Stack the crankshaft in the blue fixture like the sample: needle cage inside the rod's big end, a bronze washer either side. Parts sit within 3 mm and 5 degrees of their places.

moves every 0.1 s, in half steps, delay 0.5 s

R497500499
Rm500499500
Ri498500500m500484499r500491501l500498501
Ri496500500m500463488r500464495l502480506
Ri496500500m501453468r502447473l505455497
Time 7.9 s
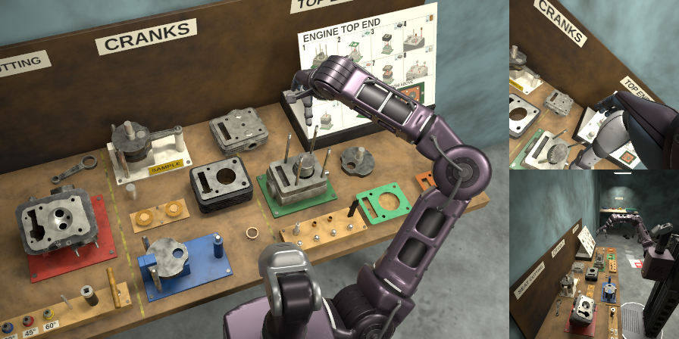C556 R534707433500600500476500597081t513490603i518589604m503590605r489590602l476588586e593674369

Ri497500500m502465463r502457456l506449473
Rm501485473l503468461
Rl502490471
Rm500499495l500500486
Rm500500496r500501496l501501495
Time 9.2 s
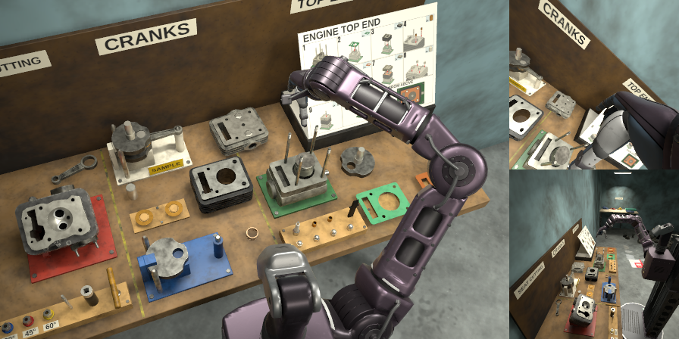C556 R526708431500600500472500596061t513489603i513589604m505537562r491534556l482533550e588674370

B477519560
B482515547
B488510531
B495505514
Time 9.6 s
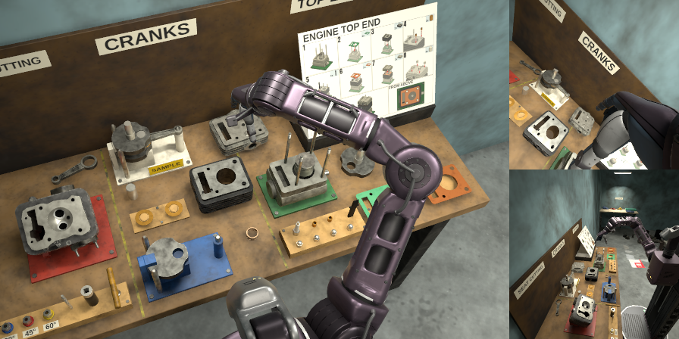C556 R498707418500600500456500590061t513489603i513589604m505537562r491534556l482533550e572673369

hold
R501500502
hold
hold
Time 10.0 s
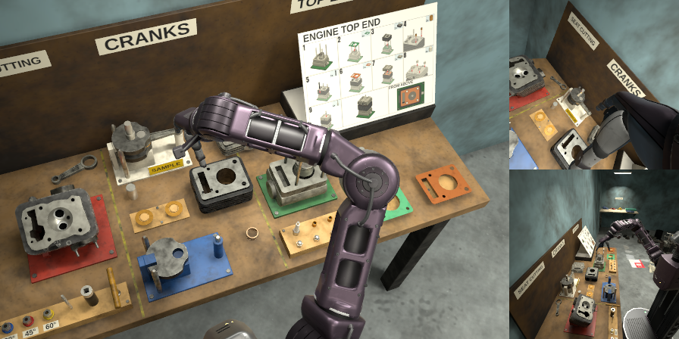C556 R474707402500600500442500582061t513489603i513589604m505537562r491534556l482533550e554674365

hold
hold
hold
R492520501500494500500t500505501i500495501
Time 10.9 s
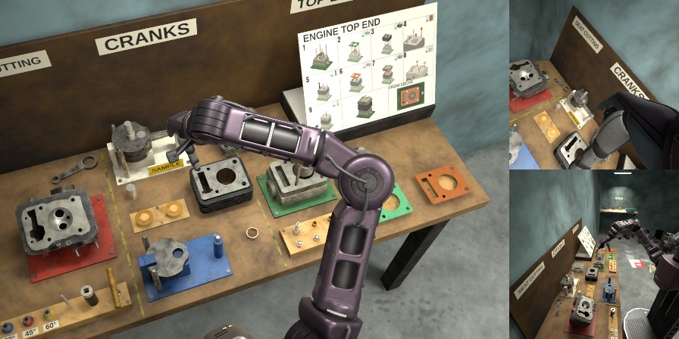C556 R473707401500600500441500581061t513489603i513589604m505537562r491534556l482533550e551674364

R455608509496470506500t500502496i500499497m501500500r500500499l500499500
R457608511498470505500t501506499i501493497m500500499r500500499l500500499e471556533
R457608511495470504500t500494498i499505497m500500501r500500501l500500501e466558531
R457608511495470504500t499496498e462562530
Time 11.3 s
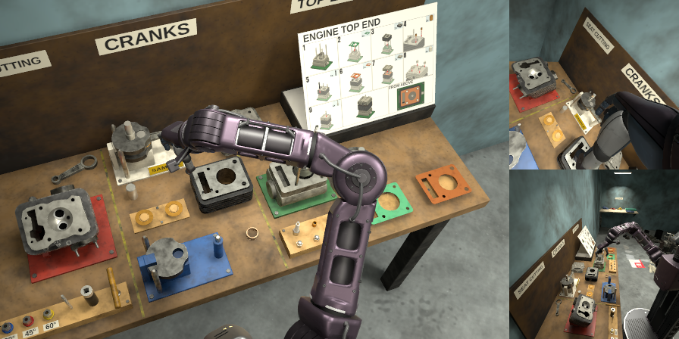C556 R467722402498600497431501572035t513506597i513571594m505537562r491534556l482533550e549683372

R455608511495470504500e457572530
R455608511495470504500e458580525
R455608511495470504500e450586521
R457606511495470504500e448590516
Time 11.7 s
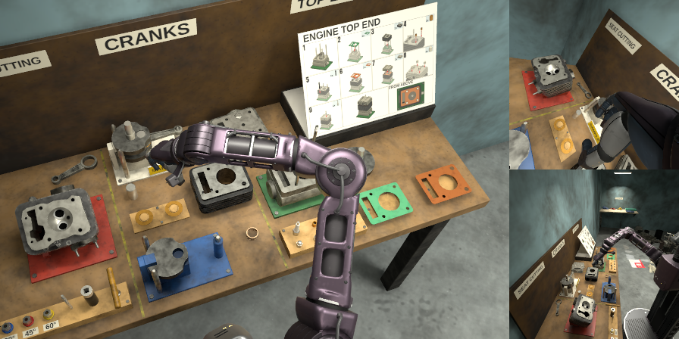C556 R459742405496600494418500557024t513514593i514564593m505537561r491534555l482533549e544694379

R457606511495470504500
R457606511494472502500
R465596508496478501500
R474580505498482501500
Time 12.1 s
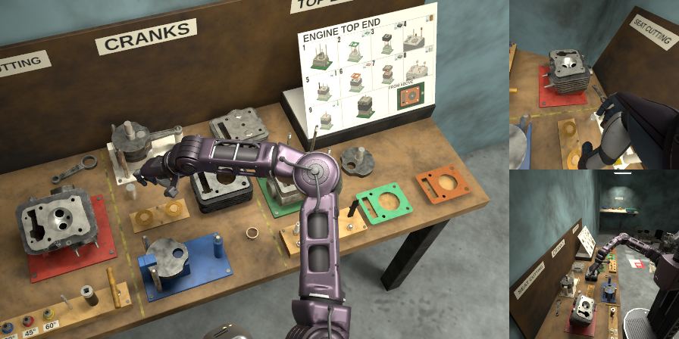C556 R450763407496599489408501539031t512509591i513569592m505537562r491534556l482533550e535709384

R488556502501490502500
R496538499
R499520498
hold
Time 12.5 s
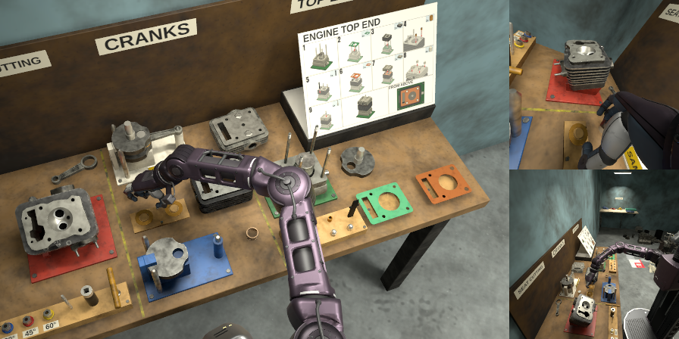C556 R442783410497599484402501521031t512509591i513569592m505537562r491534556l482533550e523727384

R499500498
hold
hold
hold
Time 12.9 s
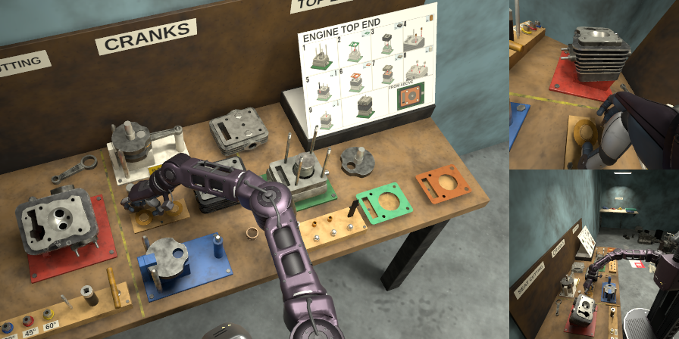C556 R440794410497599483401500515031t512509591i513569592m505537562r491534556l482533550e519734383

hold
hold
hold
R499496496
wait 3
R500502500
R498508501
R498514501
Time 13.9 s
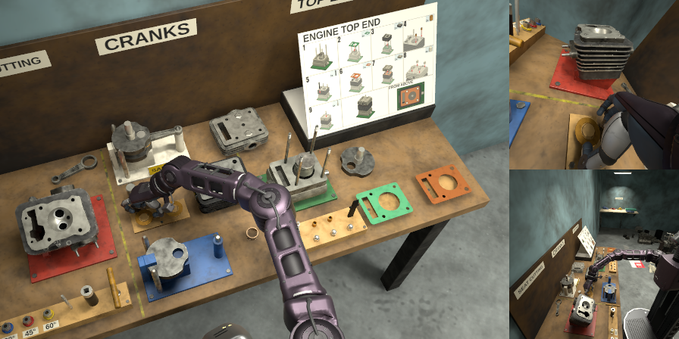C556 R440794410497599484401500516031t512509591i513569592m505537562r491534556l482533550e519734383

R499518498
R499516498
R499512498
hold
R499502496
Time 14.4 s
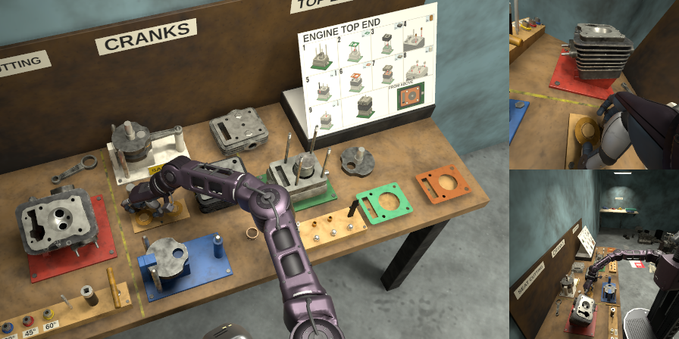C556 R440796410497599483401500516031t512509591i513569592m505537562r491534556l482533550e518735383

hold
hold
hold
hold
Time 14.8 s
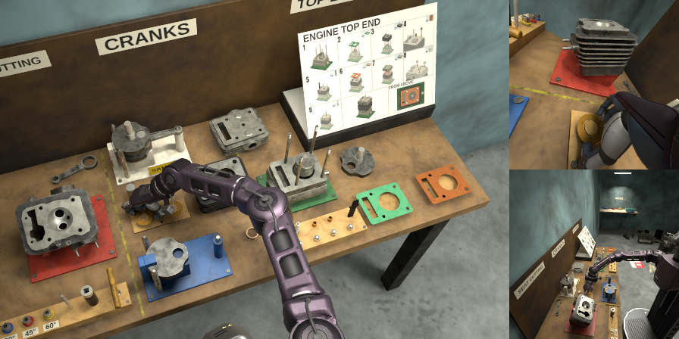C556 R440798411497599484401500516031t512509591i513569592m505537562r491534556l482533550e518737382

hold
R501500497
R502502499502500499500
hold
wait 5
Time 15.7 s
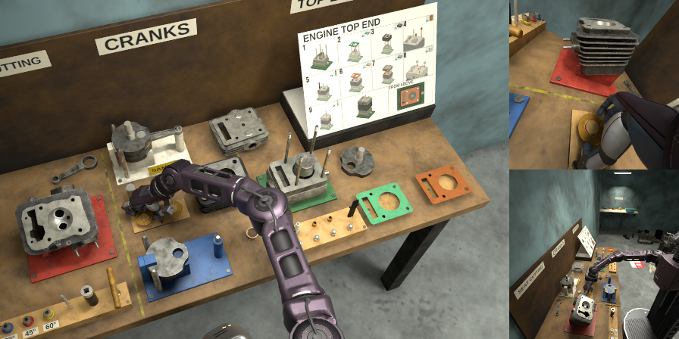C556 R440799411497599484401500516031t512509591i513569592m505537562r491534556l482533550e518737382

hold
Rt501504500i501496500
hold
Ri501495500
Rt500501499i500499499
Rt500503499i500497499m500500499r500500498l500500499
Ri500498499m500500497l500500498
Rr500500497
Rm500500497l501500498
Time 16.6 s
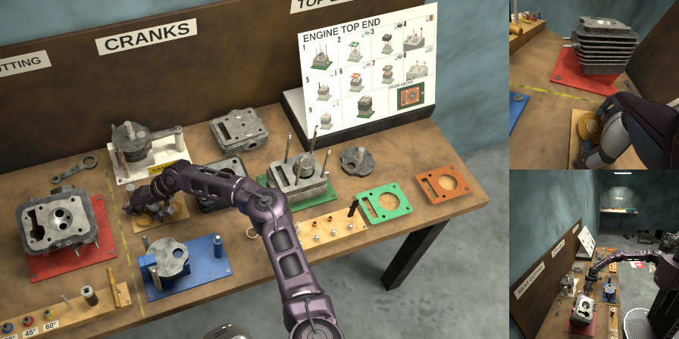C556 R440799411498599484401500516027t513512591i513567592m505537562r491534556l482533550e518737382

Rm500500498r500500498l501500498
Ri500497500m500500498r500501498
hold
R499498498
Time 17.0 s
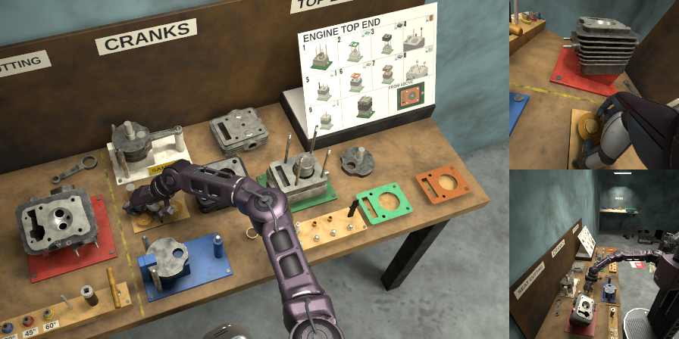C556 R440799411498599484401500516026t513513590i513566591m505537561r492534554l482533549e518737382

R499492498
R501482497e502486506
R504472492500498500500e511476507
R509462484500494500500e522468507
R523446469500486500500
R537428453500480500500
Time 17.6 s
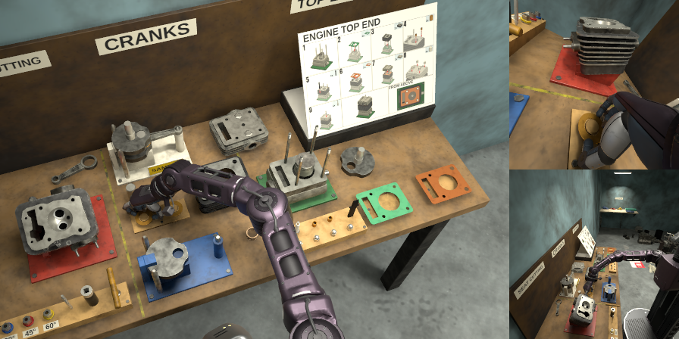C556 R440799411497599484401500516026t513513591i513566591m505537558r492534551l482533547e518737382

R547414441500474500500
R551408434500470500500
R554412429500468500500e566450502
R558424423500466500500e567456498
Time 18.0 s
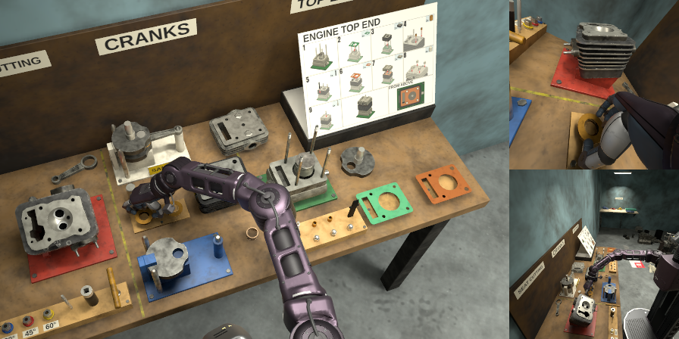C556 R441794409498599484401500513026t513513591i513566592m505537558r492534551l482533547e522732384

R566454414500462500500
R571486410498460501500
R562520422498464501500
R546540442498472501500
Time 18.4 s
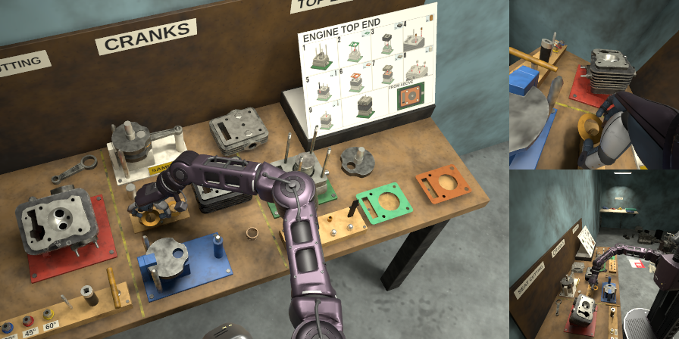C556 R450778399500599485400500497026t513513591i513566592m505537558r492534551l482533547e535722385

R524546466
R509538484
R501522496
R499512498
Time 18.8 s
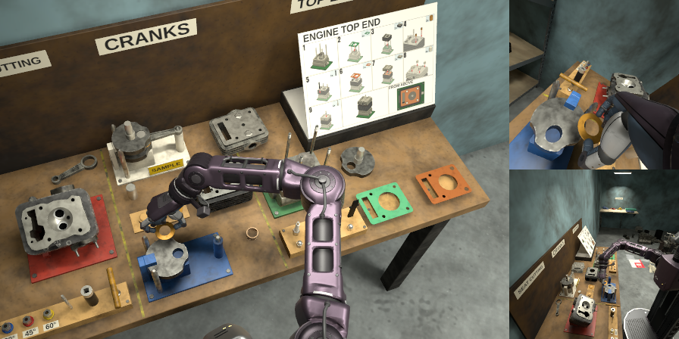C556 R460771385503599485403499476026t513513591i513566592m505537558r492534551l482533547e545719385

hold
hold
hold
hold
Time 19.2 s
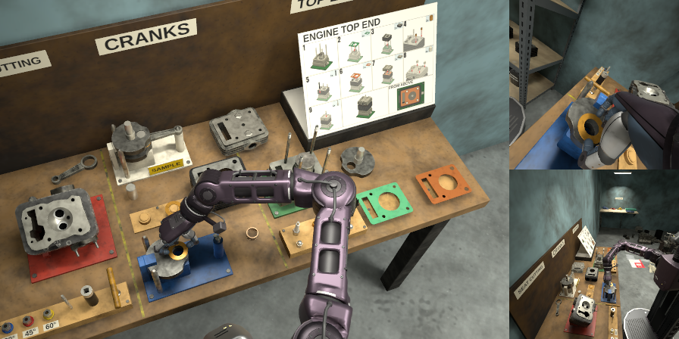C556 R466778378504599485407499464026t513513591i513566592m505537558r492534551l482533547e549723384

hold
R498500501496500499500
R496504501491500499500
R496506501491500499500
R497506499e496500501
hold
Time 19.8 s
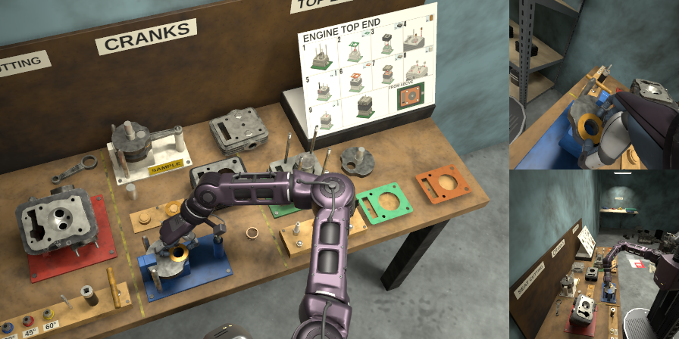C556 R466780378504599485407499464026t513513591i513566592m505537558r492534551l482533547e549724384

hold
R499500498
hold
hold
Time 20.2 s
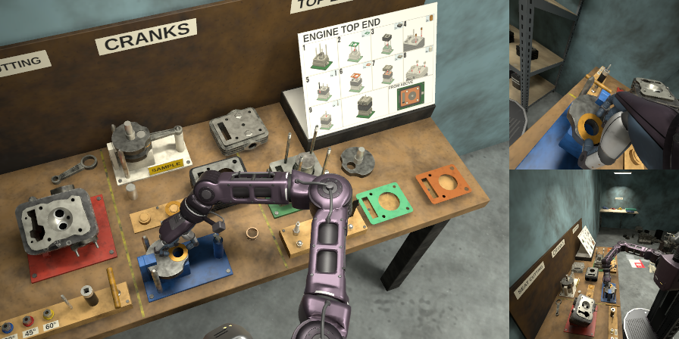C556 R466781378505598480407498464026t513513591i513566592m505537558r492534551l482533547e548726384

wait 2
Rt499501500i500499500
Rt499500500i500499500
Rt499498500i500502500
Rt499496501i499504500
Rt500497500m500500501
Rt501498500i500502500m500500503r500500502l500500501
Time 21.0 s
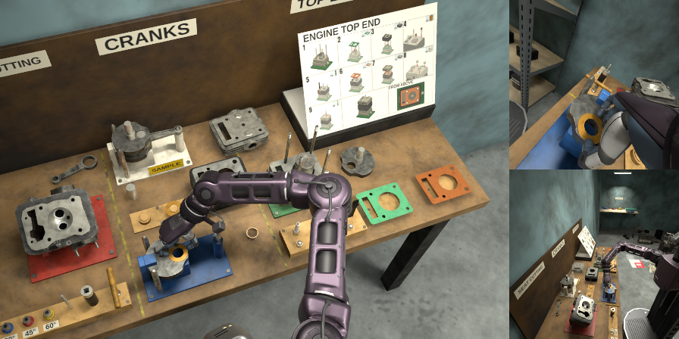C556 R466781378505598480407498464026t513513591i513566592m505537558r492534551l482533547e548725384

hold
Rm500500503l500500501
Rr500500502l500500501
Rm500500502l500500501
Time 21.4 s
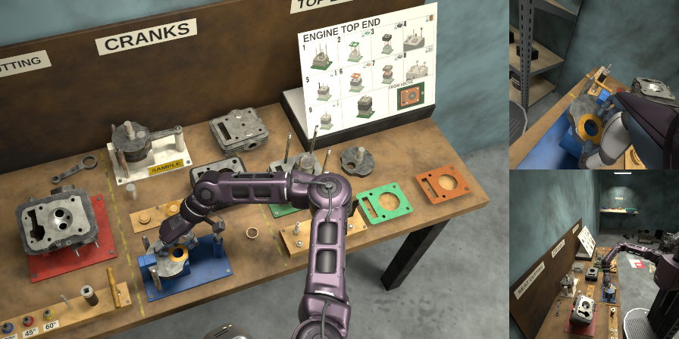C556 R466781378505598480407498464030t512510591i513568592m505537558r492534551l482533547e548725384

R499498498l500500501
R499494498r500500501l500500501
R499486498l500500501
R501474497
R501462496
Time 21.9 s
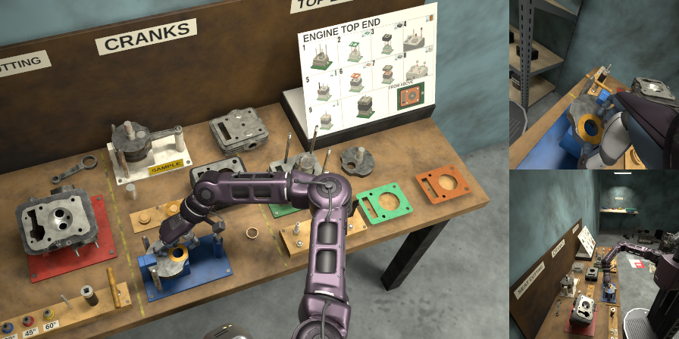C556 R466781378505598480407498464031t513509591i513569592m505537562r492534554l482533548e548725384

R499452496
R499456496
R499474498
hold
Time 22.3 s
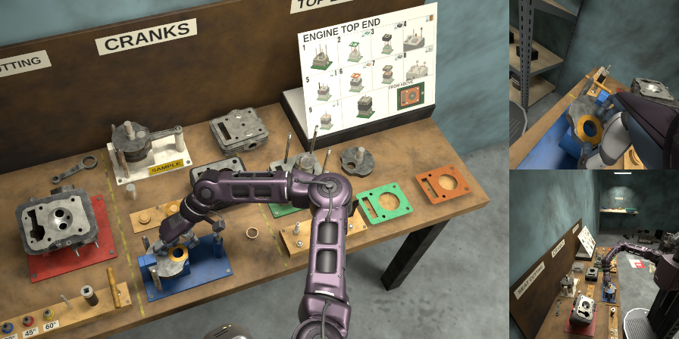C556 R466779378505598480407498465031t513509591i513569592m505537562r492534555l482533549e548725384

hold
hold
hold
hold
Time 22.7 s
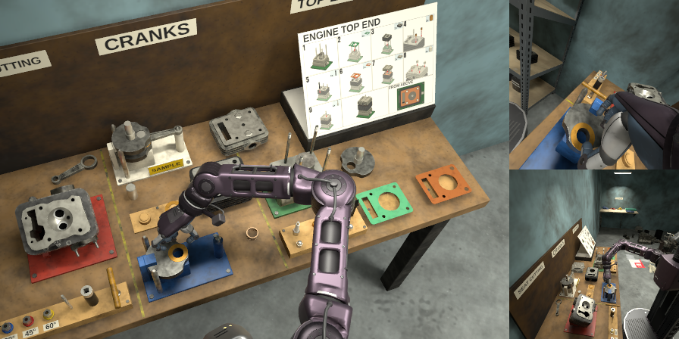C556 R466771378505598480407498464031t513509591i513569592m505537562r492534555l482533549e549721384

hold
R499500496
hold
hold
R499500498
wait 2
Rt500499503i500503504m500500503
Rt501494509i502509510m499504519
Rt501487512i504515512m498519535
Rt499484509i505514508m498546537
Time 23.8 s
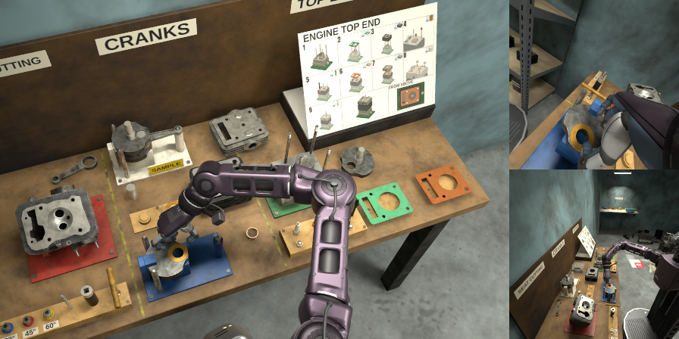C556 R466771378505598480407498464031t513509591i513569592m505537562r492534555l482533549e549721384

Rt500488503i505506503m499544523
Rt499494500i504503500m502531506
Rt500497500m502515500
hold
Rt500499500
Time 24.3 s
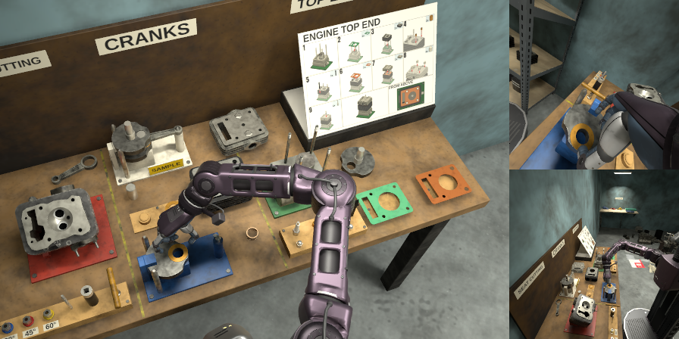C556 R466771378505598480407498464053t514500602i515583604m503546591r492534555l482533549e549721384

R498496501t500505501i500493501m500494500
R486486515503508501500t500511501i500486501m500488500
R472474535504518501500t500513501i500487501m500489500e485480501
R456470557507530502500i500489500m500489500e469472502
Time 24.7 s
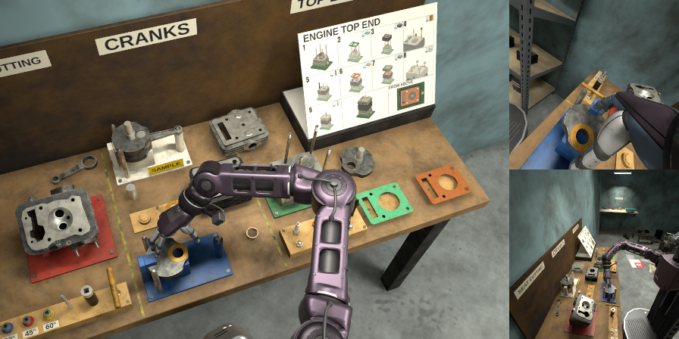C556 R466771378505598480407498464081t513490603i520589604m505588605r492534555l482533549e549721384

R444474572509538501500i500489500m500488500e463478502
R439490580511542501500t500503499i500491500m500488500e450484502
R436508584511544501500t500503498i500496499m500495499
R436524585510544499500t500508499i500498499m500496499
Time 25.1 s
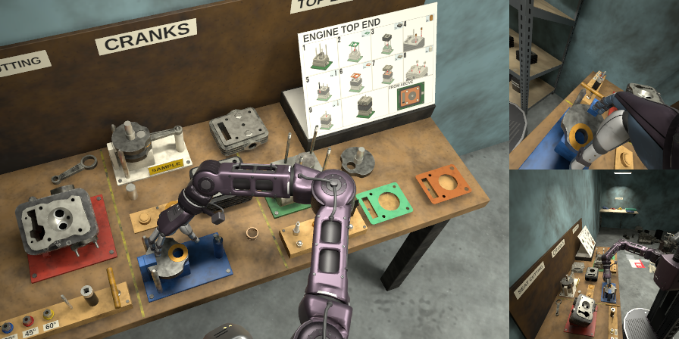C556 R465770380504598481406497467071t513496604i520578606m505581606r492534555l482533549e548720384

R436530585512544498500t500499500i500498500m500499500
R438534583512544498500t500502500i500497500m500496500r500500499l501500499
R436538584512544498500t500505500i500500501m500499500r500500501l501500501
R436536584512544498500t500504500i500501500e404516485
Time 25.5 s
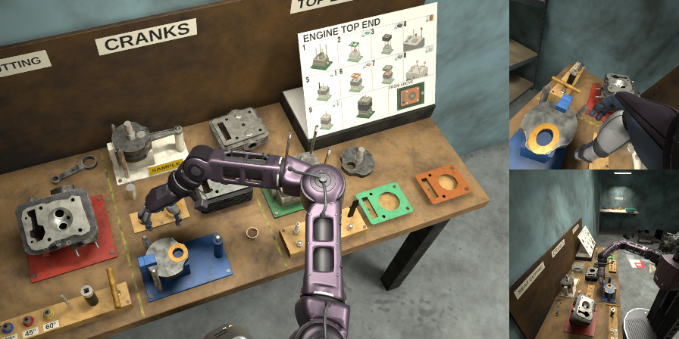C556 R456766392500599485401498487051t513504605i520567606m505568606r492534555l482533549e541717385

R438538583511542496500t500505500r500500501l500500501
R444538572511538496500
R454542558509530495500
R473540533506518498500
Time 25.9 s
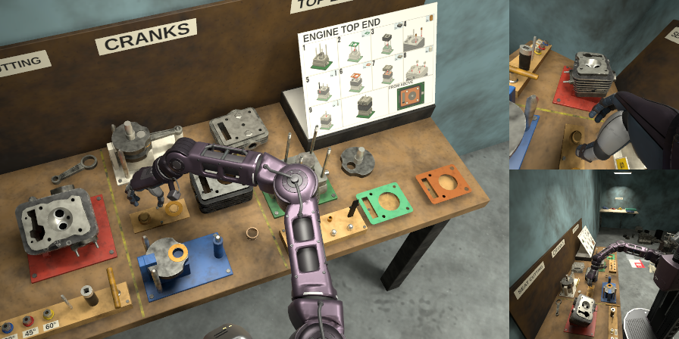C556 R443772411498600492402500519043t513508605i520563605m505564605r492534555l482533549e524719384

R489536512
R498524501
R502512499
hold
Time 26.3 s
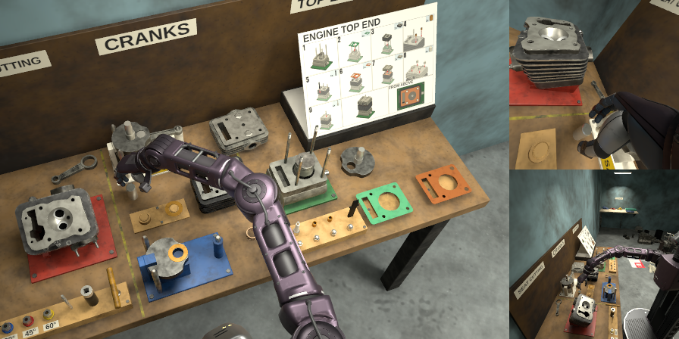C556 R432780426499600498410500543038t513514605i520565605m505564605r492534556l482533550e504725379

R499500496
hold
hold
hold
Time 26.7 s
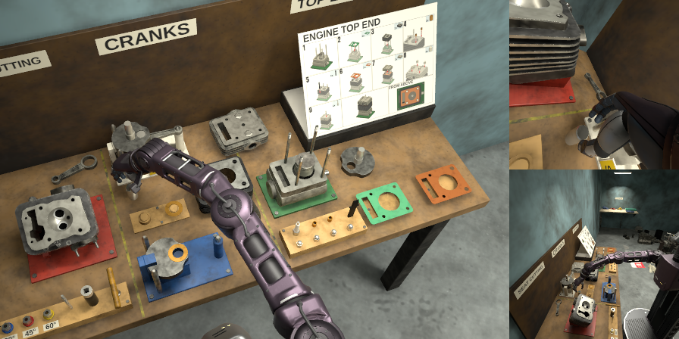C556 R429785429500600500412500548038t513514605i520565605m505564605r492534556l482533550e500730376

hold
hold
hold
R501498497
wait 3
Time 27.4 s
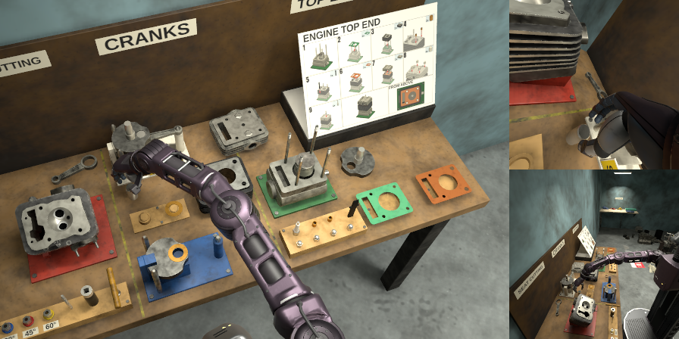C556 R429786429500600500412500548038t513514605i520565605m505564605r492534556l482533550e500730376

R499504498500502500500
R500514500
R499524498
R499528498
R499524498
R499516498
hold
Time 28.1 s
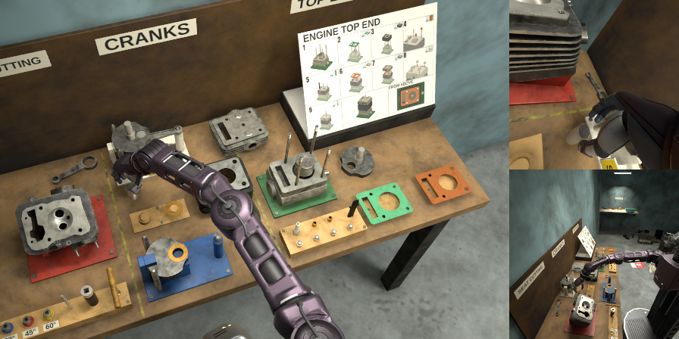C556 R429786429500600500412500548038t513514605i520565605m505564605r492534556l482533550e500730376

R499502496
hold
hold
hold
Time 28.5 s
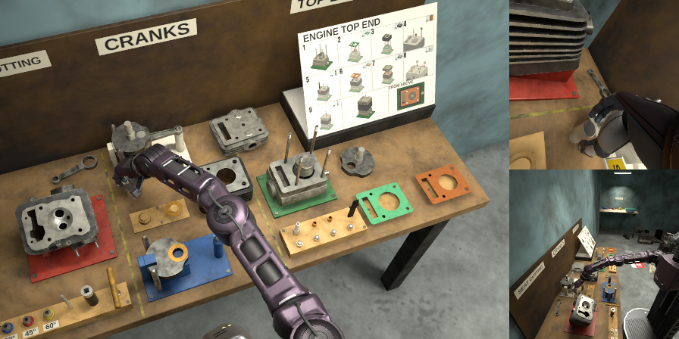C556 R429791429500600500413500549038t513514605i520565605m505564605r492534556l482533550e498734374

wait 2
Rt500505500i500495500m500496500
hold
Rt500505500i500495500m500496500
Rt500505500i500495500m500496500
Rt500505500i500495500m500496500
Rt499500500i500495500m500496500
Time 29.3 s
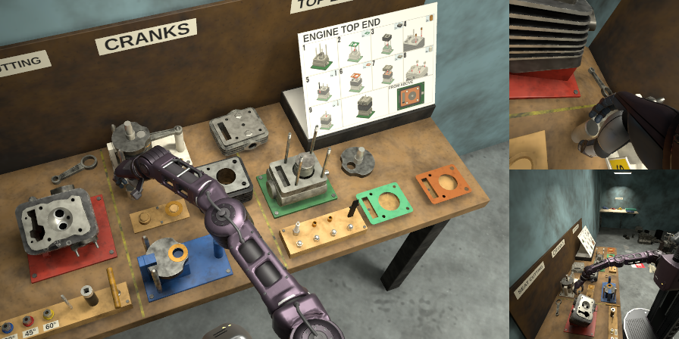C556 R429792429500600500413500549036t513515605i520564605m505563605r492534556l482533550e497735374

Ri500495500m501496500
Ri499500500m501496500
Ri500501500m500496501
Rm500496501
